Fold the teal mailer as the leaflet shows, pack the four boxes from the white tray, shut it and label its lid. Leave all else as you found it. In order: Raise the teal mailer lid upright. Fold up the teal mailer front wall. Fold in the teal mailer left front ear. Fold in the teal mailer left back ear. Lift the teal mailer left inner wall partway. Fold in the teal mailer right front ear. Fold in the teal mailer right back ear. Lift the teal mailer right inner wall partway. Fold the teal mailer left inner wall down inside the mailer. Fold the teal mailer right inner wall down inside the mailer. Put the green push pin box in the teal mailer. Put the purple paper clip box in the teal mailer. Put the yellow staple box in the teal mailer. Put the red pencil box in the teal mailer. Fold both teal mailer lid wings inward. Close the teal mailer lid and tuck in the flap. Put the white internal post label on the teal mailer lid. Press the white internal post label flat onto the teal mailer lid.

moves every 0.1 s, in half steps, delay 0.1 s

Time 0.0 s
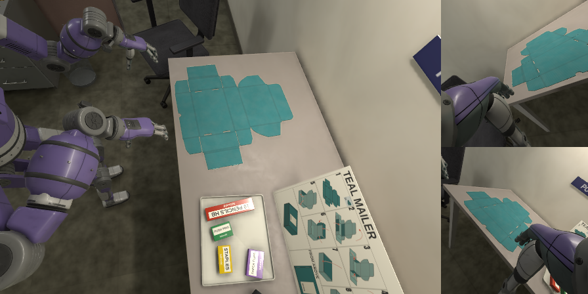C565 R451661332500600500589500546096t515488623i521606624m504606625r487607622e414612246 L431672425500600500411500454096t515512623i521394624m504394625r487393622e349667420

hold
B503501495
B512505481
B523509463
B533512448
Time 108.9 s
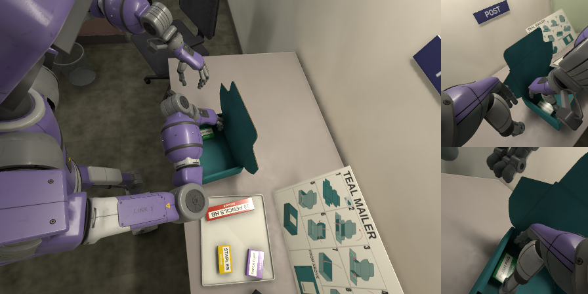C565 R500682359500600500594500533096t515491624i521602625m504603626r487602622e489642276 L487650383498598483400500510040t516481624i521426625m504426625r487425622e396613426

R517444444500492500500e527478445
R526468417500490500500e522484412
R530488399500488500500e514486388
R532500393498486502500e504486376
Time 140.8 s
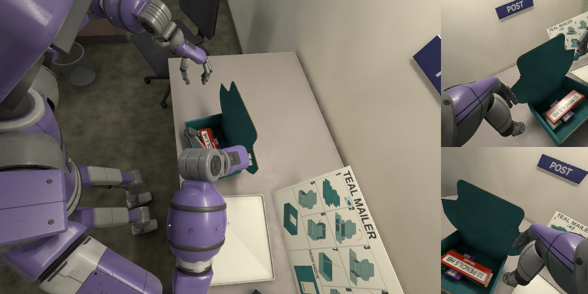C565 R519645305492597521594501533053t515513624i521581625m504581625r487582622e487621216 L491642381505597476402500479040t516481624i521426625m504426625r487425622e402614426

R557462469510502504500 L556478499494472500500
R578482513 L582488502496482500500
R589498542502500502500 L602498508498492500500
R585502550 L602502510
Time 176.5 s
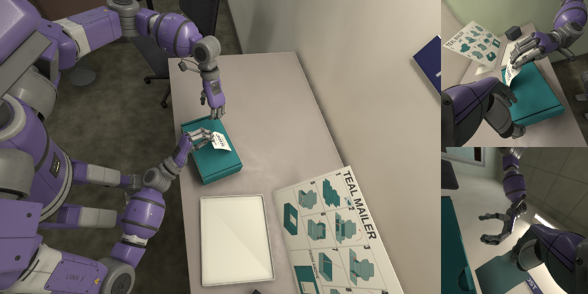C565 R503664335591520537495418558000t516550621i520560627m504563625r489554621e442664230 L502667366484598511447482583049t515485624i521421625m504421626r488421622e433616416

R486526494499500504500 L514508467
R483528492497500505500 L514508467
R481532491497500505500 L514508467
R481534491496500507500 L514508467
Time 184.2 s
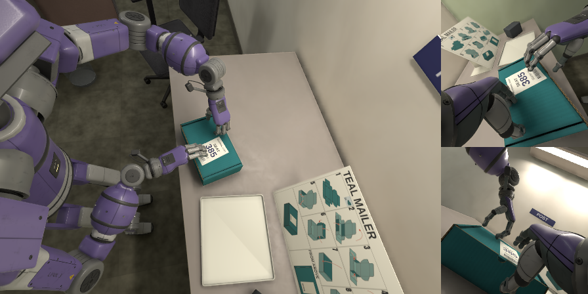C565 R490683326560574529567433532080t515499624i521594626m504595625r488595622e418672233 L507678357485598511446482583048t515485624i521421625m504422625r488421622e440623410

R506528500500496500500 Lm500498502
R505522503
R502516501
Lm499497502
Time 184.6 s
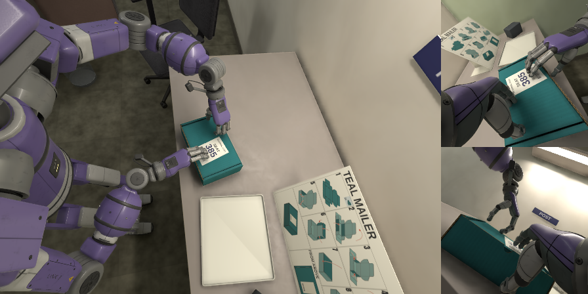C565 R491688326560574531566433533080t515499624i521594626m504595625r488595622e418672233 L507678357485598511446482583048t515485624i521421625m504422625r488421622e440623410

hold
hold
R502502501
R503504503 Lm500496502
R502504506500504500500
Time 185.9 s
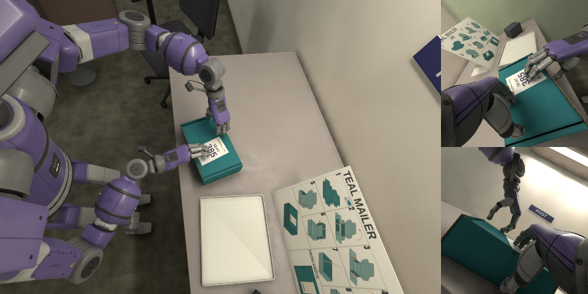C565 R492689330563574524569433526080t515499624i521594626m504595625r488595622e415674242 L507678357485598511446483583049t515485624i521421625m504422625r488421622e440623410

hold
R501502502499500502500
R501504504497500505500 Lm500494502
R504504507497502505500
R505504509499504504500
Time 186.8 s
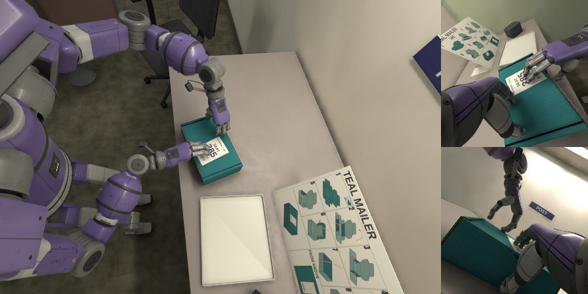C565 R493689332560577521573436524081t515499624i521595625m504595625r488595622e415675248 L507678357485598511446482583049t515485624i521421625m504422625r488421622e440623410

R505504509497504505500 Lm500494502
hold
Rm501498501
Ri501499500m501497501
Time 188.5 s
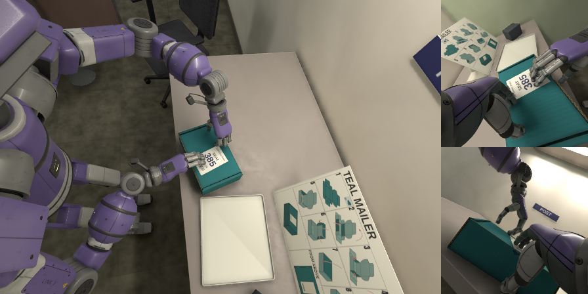C565 R487689322556578528570437534081t515499624i520594625m503596625r488595622e415672230 L509679343484598512446481582045t515485624i521426625m504425624r488422621e449625402

R484508523m501493500 L507506459i500494501m500495502
R493508510 L484506473i500493501m500494502
L470508483i501493501m500494502
R497508503m502493500 L466510491
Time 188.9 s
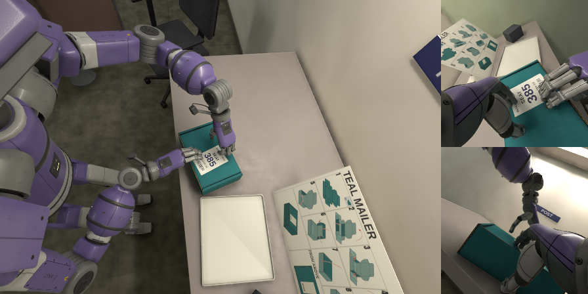C565 R485689325556578528570437534080t515499624i520593625m503595625r488595622e413673233 L510678335485598512446482582048t515485624i520421625m504423625r488420621e450626400

L464510514m500495502
L466510541
Ri501499501 L468510557
L470512556i500503500
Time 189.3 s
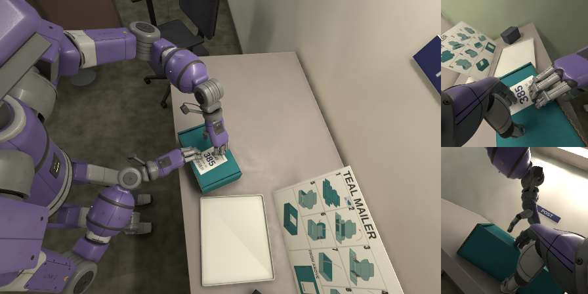C565 R485689325556578528570437534080t515499624i521593625m504594625r488595622e413673233 L504678339486598511446483583052t515485624i521418626m504418625r488420621e444625405

L480512539m500501501
Ri501499500 Lm500502501
Ri501500500 Li500501500m500503501
Lm500504500
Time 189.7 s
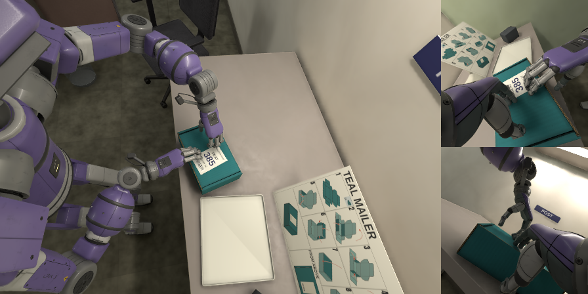C565 R485689325556578529570437534080t515499624i521593626m504594625r488595622e413673233 L501678344486598511447483583052t515485624i521420626m504417626r488420621e441624408

R500508500 Lm500505500
R499506488m500494501
R496506472499498502500 Lm500505501
R495506460i499499500e500486456
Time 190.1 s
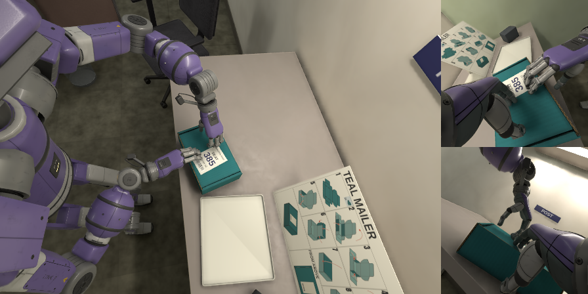C565 R484688323556578529570437535080t515499624i522594626m505594626r488595622e413672230 L501678344485598511447483583050t515485624i521421626m504421625r488420621e441625408

R496506455
R505506457
R513506459m499494500
R523506463
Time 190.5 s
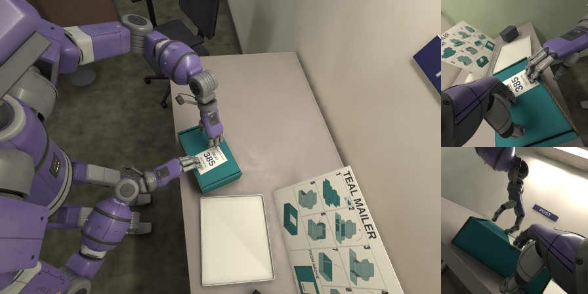C565 R485688315555578529569437536080t515499624i521594626m505594626r488595622e413669222 L501678344485598511447482583049t515485624i521421626m504422625r488420621e441624408

R525508470i499500499 Lm499500501
R529508486m498495500
R532508502 L501508502
R532508512m498496500 L515508487501498502500
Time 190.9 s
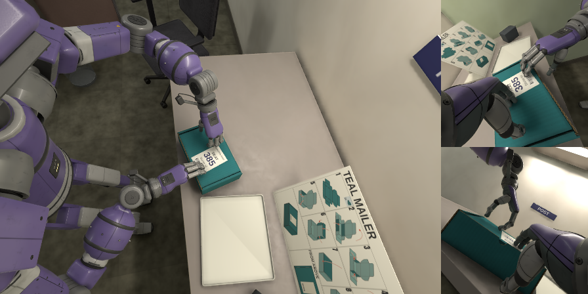C565 R490688312556578529569437535079t515499624i520594625m504592625r488595622e416668220 L501678344485598512447482583048t515485624i521421626m503423625r488420621e441625408

R529508515i501500501m499497500 L529506469501494502500m500499501
R520508511 L537504452m500496501e546504462
Rm501498501 L536504444m500494501
L535504440m501493501
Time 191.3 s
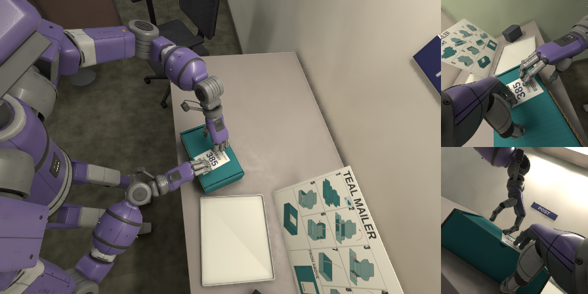C565 R494688314556578529569437535080t515499624i521594626m502593625r488595622e419669222 L507678336484598511445482581046t515485624i521423626m504426625r488420621e449626401

Rm502498501 L529506446i500497499m501493501
L509506458m500493501
Rm502498501 L489506474i499497500m500492502
R501508502i499500500 L476506482m500492502
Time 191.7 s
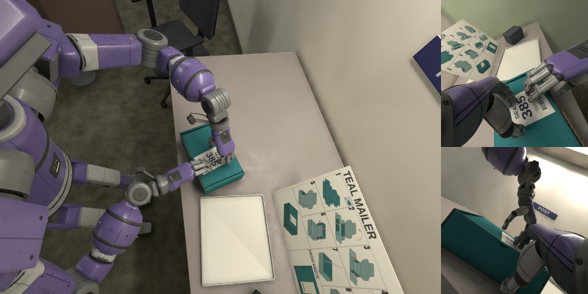C565 R494688314556578529570437535080t515499624i521594626m504594625r488595622e419669222 L509678327484598511444482581048t515485624i521420625m504423624r488420621e454627395

L473506487i500500501m500492502
L481506493i500502500
Ri500500499
Li500501500m501495502
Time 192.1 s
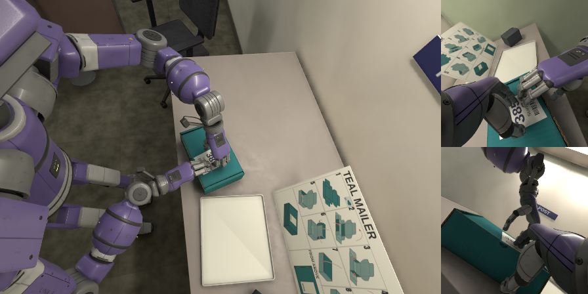C565 R494688314556578529570437535081t515499624i521594625m504594626r488595622e419669222 L506678325485598511444482581050t515485624i521421625m503420625r488420621e453628396

Rm501497500 Lm501496502
R500504500 L499504502
R502488499i500500501 L497480503
R505466495499498502500e527488484 L493456510501498502500m501497501
R511450472499496502500m500499500 L481448536499492496500m500502499
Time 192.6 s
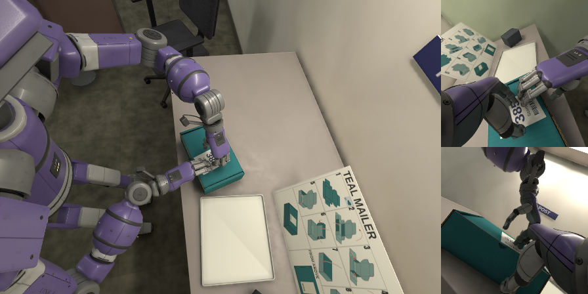C565 R495685313555578529570438535080t515499624i521595625m505592626r488595622e421668221 L505674326484598511444482581051t515485624i521421626m504416627r488420621e453626397

R519450449497494503500m499502500 L466458564496488493500m500504499
R525450435497492503500 L455470583493484490500
R528452430499490502500 L452476588493482490500m500502499
R530454427499490502500m500501500 L451478591495482489500
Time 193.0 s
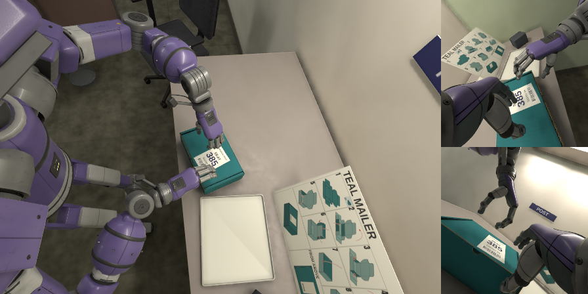C565 R499675301552580530569440541080t515499624i521595626m504594626r488595622e428658207 L497666341491599506434490575049t515485624i521421626m504420626r488420621e437620412

R528454428499490504500e529416419 L452478588495482489500
R529454425499490504500 L450478589493482490500
R527458432499492502500 L452482582493484490500
R517474458498494501500 L471490552496490493500
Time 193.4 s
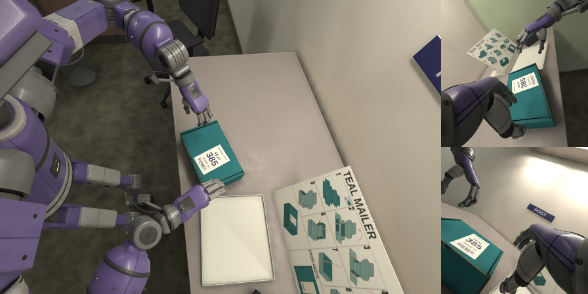C565 R505665286548581533567442546081t515499624i521595626m504594626r488595622e432640191 L487662359499600501425499566049t515485624i521421626m504421625r488420621e414609424

R506490484 L489496522
hold
hold
R500500500
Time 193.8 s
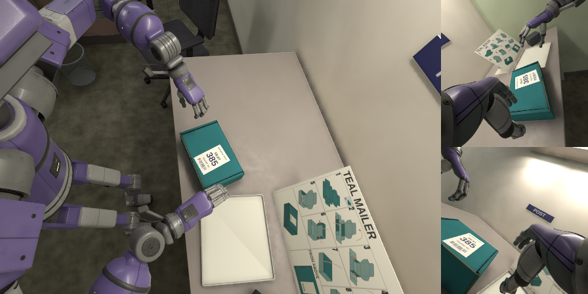C565 R506664284547582533567442547081t515499624i521595626m504594626r488595622e432637189 L486661362500600500424500565049t515485624i521421626m504421625r488420621e410607425

hold
hold
hold
hold
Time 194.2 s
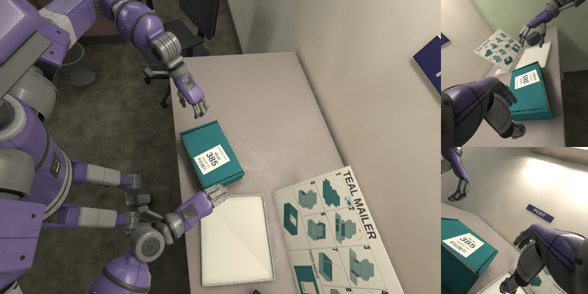C565 R506664284547582533567442547081t515499624i521595626m504594626r488595622e432637189 L486661362500600500424500565049t515485624i521421626m504421625r488420621e410607425

hold
hold
hold
hold
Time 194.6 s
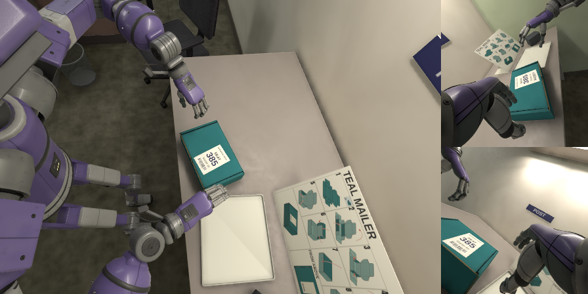C565 R506664284547582533567442547081t515499624i521595626m504594626r488595622e432637189 L486661362500600500424500565049t515485624i521421626m504421625r488420621e410607425

done
